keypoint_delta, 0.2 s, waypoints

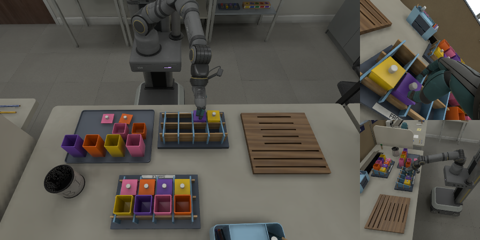R 75 601 431, 1 100 -1, -6 -1 -100, 19, tips 13 17 104, 13 61 105, 6 36 61. Base. Camera 694, -1 83 55, 100 1 0

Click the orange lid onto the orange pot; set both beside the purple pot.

R481475502499499481501499518t501514498i501487498m500500498 B500500500
